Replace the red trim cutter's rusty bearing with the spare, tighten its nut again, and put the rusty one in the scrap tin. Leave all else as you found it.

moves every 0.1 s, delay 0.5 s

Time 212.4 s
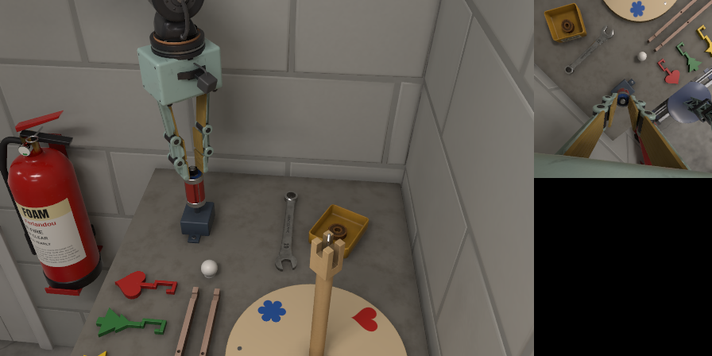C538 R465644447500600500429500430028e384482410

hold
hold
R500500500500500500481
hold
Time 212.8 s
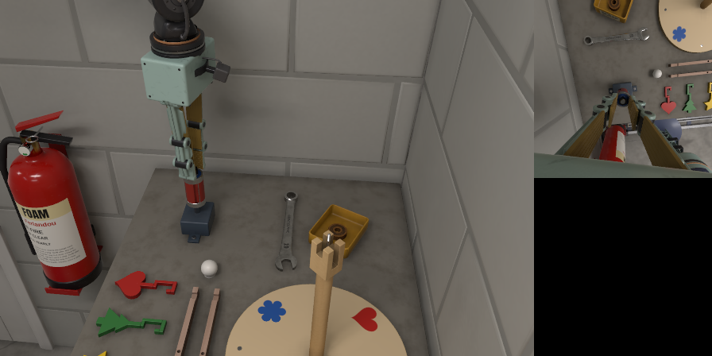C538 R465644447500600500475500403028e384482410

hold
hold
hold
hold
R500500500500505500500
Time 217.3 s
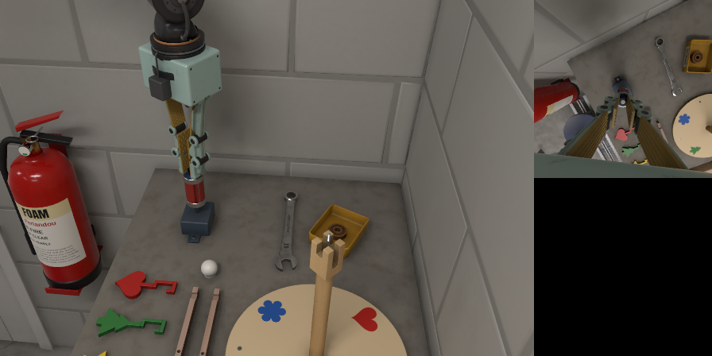C538 R465645447500600500573500432018e384482410

hold
R500500500500498500500
R500500500500485500500
R500500500500469500500
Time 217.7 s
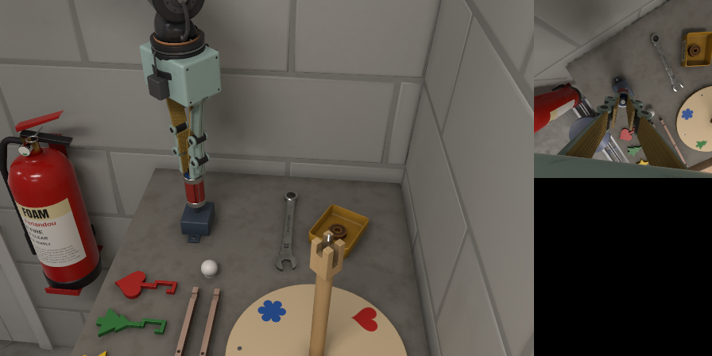C538 R465645447500600500573500431018e384482410

R500500500500461500500
R500500500500459500500
R500500500500459500500
R500500500500460500500
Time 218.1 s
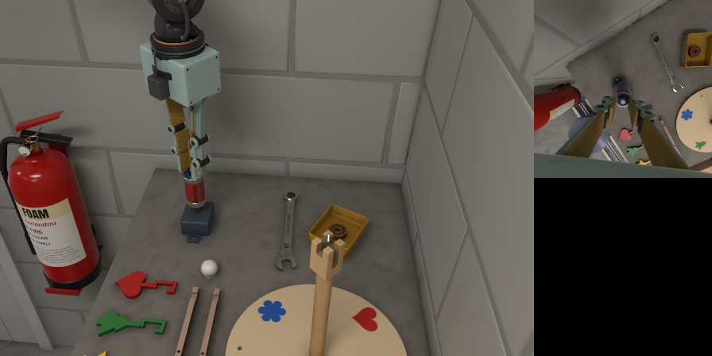C538 R465645447500600500576500434028e384482410

R500500500500460500500
R500500500500459500500
R500500500500459500500
R500500500500460500500
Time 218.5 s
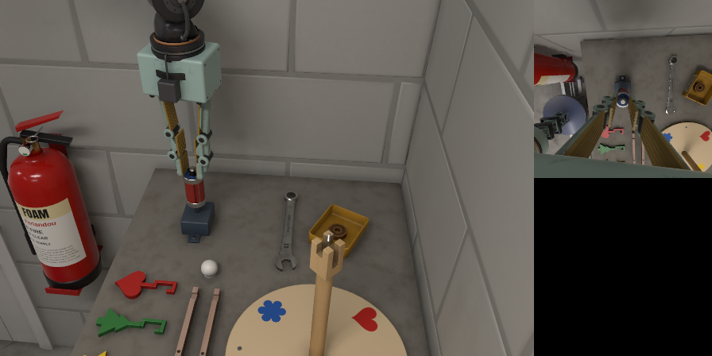C538 R465645447500600500599500487028e384482410

R500500500500460500500
R500500500500460500500
R500500500500460500500
R500500500500459500500
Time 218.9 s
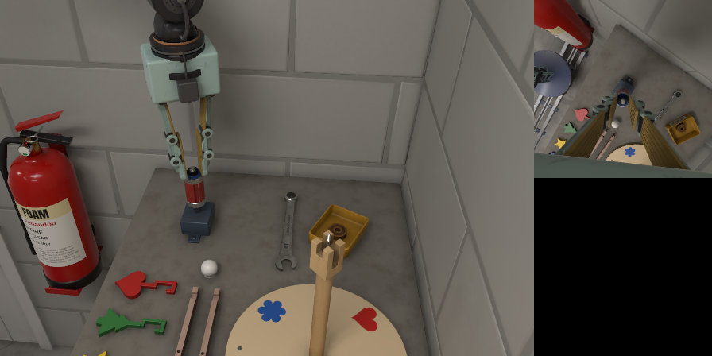C538 R465645447500600500588500547028e384482410

R500500500500459500500
R500500500500460500500
R500500500500460500500
R500500500499459500500
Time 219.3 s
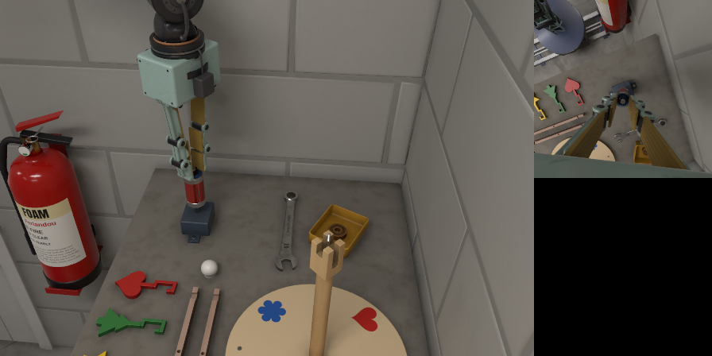C538 R465645447500600500545500589028e384482410

R500500500499460500500
R500500500500460500500
R500500500500460500500
R500500500500460500500
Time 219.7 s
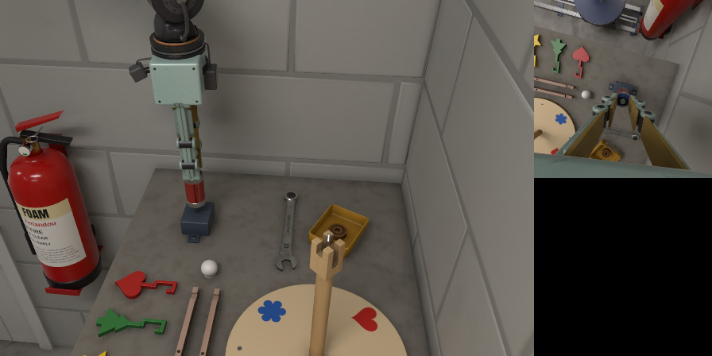C538 R465644447500600500492500600028e384482410

R500500500500459500500
R500500500500459500500
R500500500500460500500
R500500500500460500500
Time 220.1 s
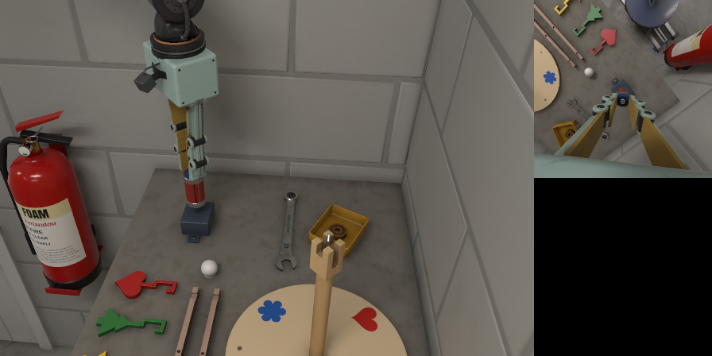C538 R465645447500600500435500576028e384482410

R500500500500460500500
R500500500500460500500
R500500500500459500500
R500500500500459500500
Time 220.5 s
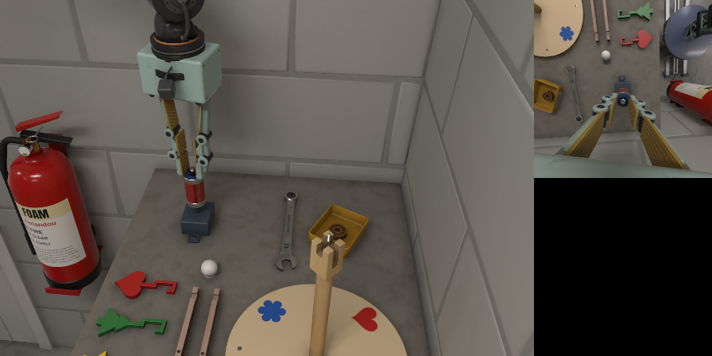C538 R465645447500600500403500524028e384482410

R500500500500460500500
R500500500500460500500
R500500500500460500500
R500500500500463500500
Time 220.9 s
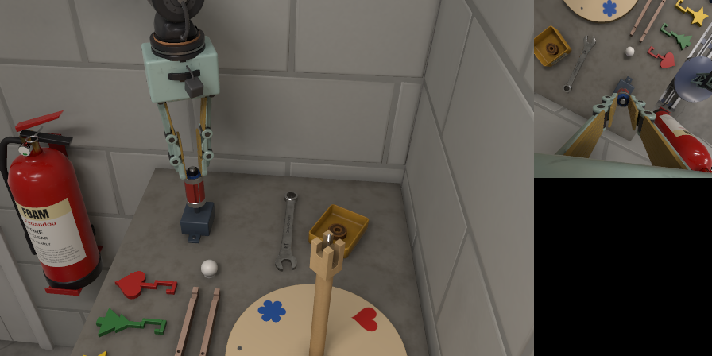C538 R465645447500600500410500457028e384482410

R500500500500478500500
hold
hold
R500500500500501500481
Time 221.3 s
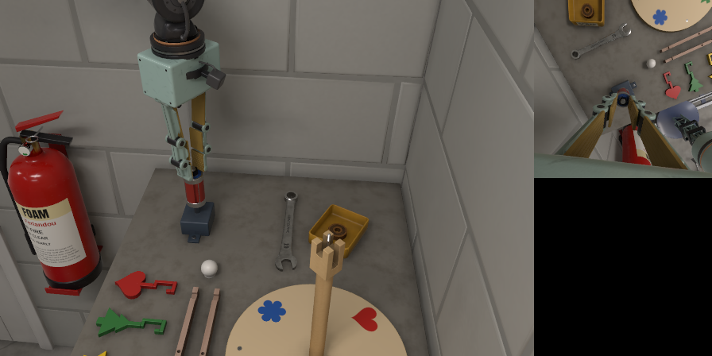C538 R465645447500600500452500412028e384482410

hold
R500500500500500500500
hold
hold
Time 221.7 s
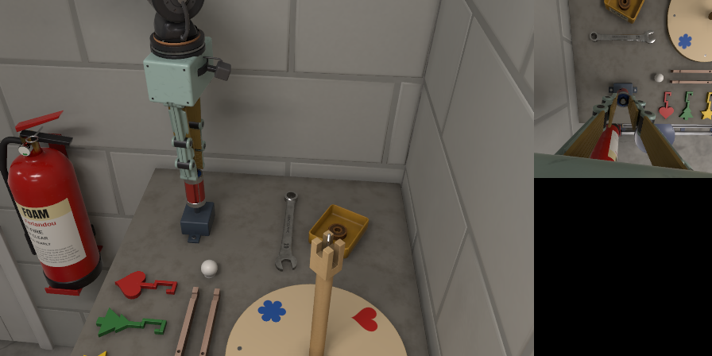C538 R465645447500600500477500403028e384482410

hold
hold
R500500500500511500500
R500500500500527500500
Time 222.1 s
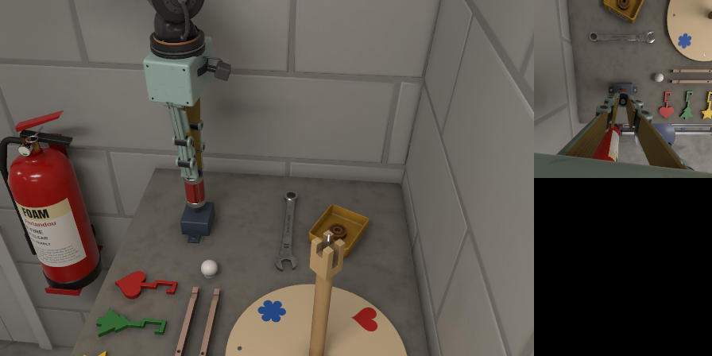C538 R465645447500600500477500403018e384482410

R500500500500537500500
R500500500500540500500
R500500500500541500500
R500500500500541500500
R500500500500541500500
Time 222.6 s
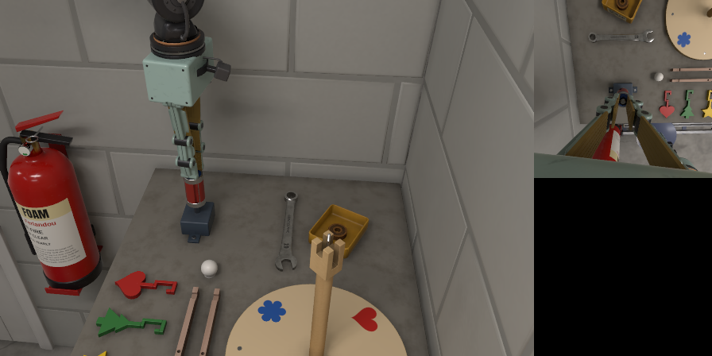C538 R465645447500600500465500406018e384482410

R500500500500540500500
R500500500500540500500
R500500500500540500500
R500500500500541500500
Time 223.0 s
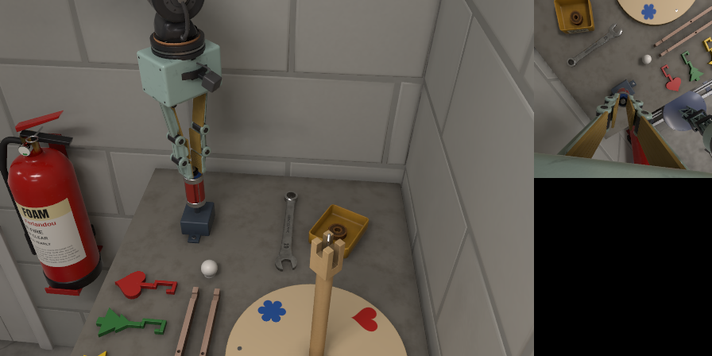C538 R465645447500600500417500444018e384482410

R500500500500541500500
R500500500500540500500
R500500500500540500500
R500500500500540500500
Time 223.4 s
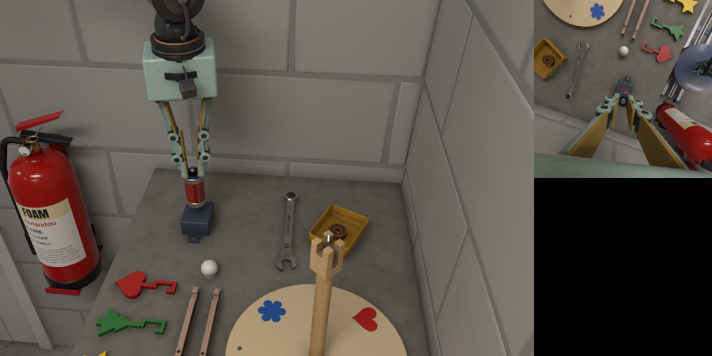C538 R465645448500600500400500502018e384482410

R500500500500541500500
R500500500500541500500
R500500500500540500500
R500500500500540500500
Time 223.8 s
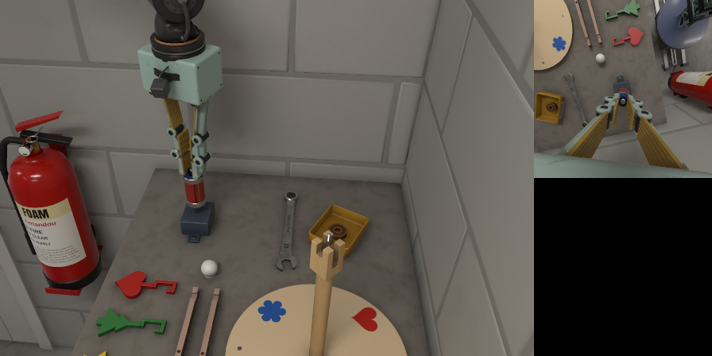C538 R465645447500600500415500553018e385483410

R500500500500541500500
R500500500500540500500
R500500500500526500500
R500500500500510500500
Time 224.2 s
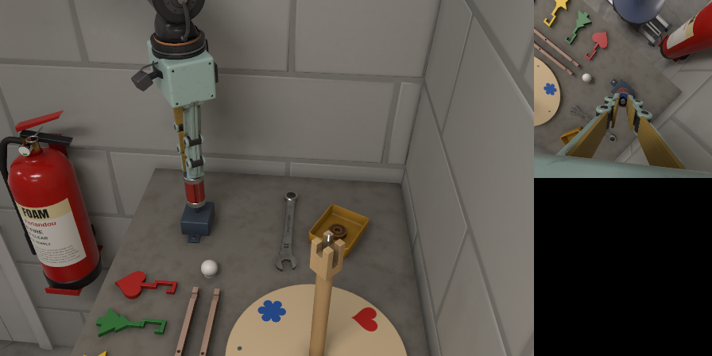C538 R465645447500600500462500593018e385483410

hold
hold
R499500500500501500516
hold
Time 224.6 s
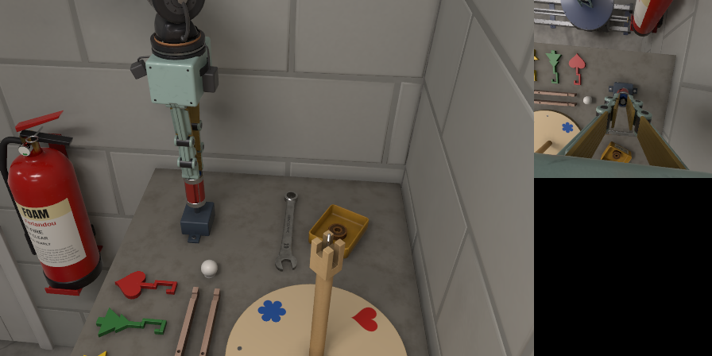C538 R465645447500600500522500597018e385483410

hold
R500500500500500500500
hold
hold
R500496500
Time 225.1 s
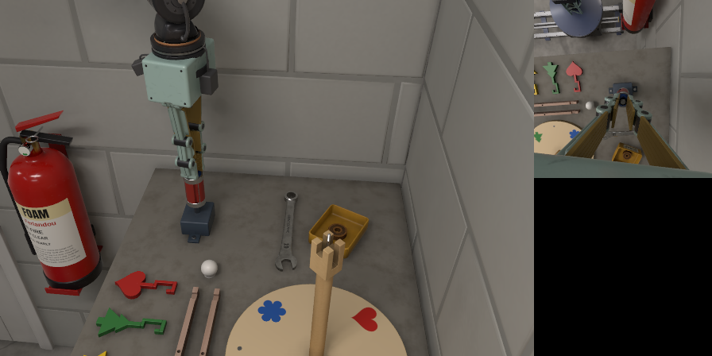C538 R465645447500600500531500595019e384482410

R500485500
R502478500500499500506
R506481499500495500500
R514492499500488500500
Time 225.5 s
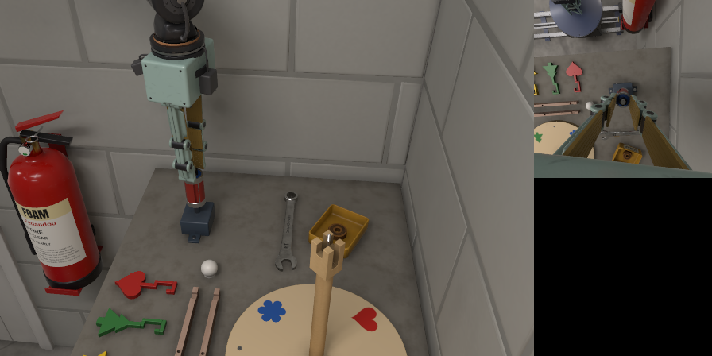C538 R465645447500600500531500595034e384482410

R523504498500480500500
R529514497500474500500
R534520497500471500500
R536520497500469500500
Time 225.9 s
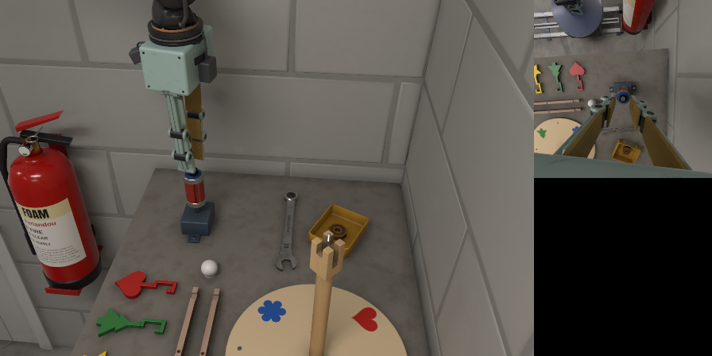C538 R466638447500600500529500596035e382480409

R536521496500469499500
R536521496500469498500
R536520496501468498500
R536521496501468498500
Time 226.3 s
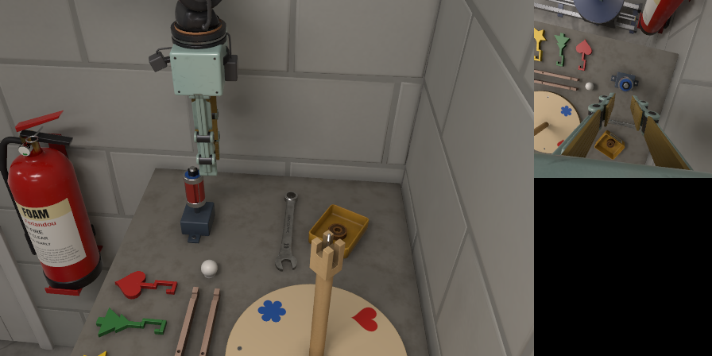C538 R476641446500600500497500600040e388484409

R536521496500469498500
R534521498500469498500
R531524498500468498500
R524527497501469498500
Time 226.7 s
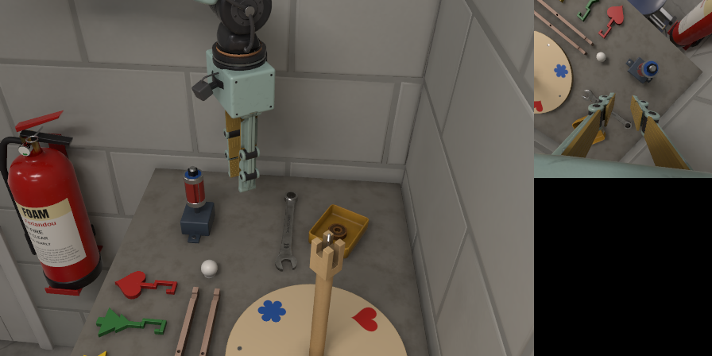C538 R494650445498600500446499584040e404500410

R516528498501472498500
R509527499501476498500
R504522501500482497500
R502514500500489498500
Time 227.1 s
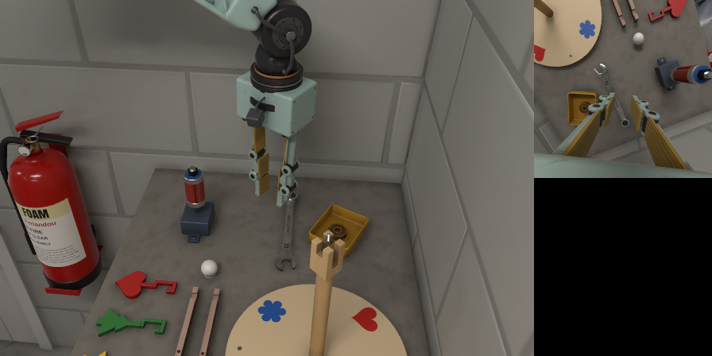C538 R507659444498600500416498555040e413510410

R500505500500495499500
hold
hold
hold
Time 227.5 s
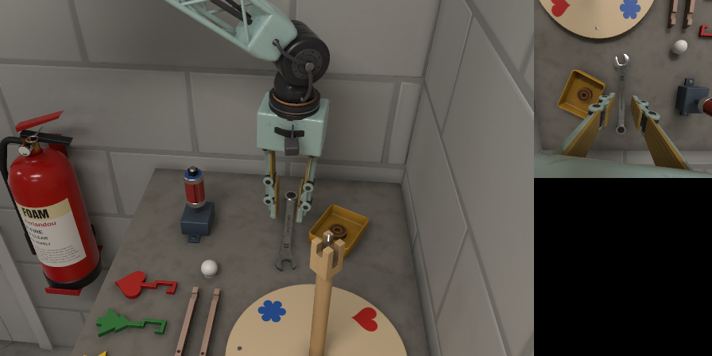C538 R513671443499600500401499515040e421522411

R501508500500499499500
R501516500500498499500
R501518500
R500514500
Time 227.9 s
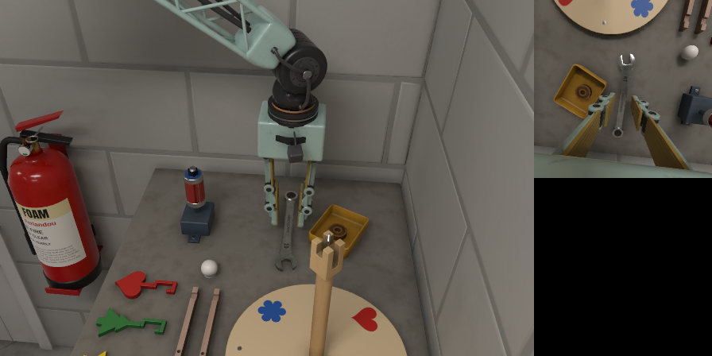C538 R513673443500600500401500510040e421522411

R500507500
hold
R500500500500500500490
R500500500500500500460
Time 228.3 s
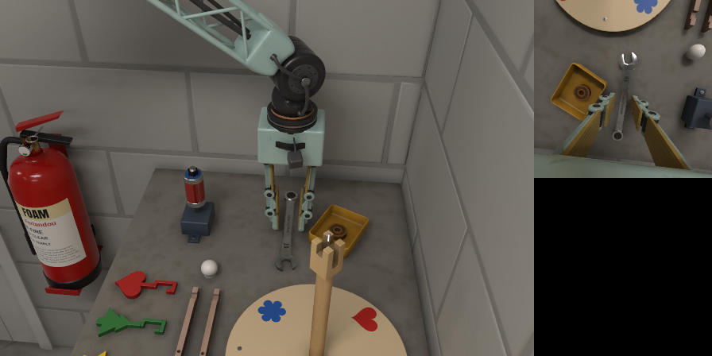C538 R514678443500600500400500509040e423525412

hold
hold
hold
hold
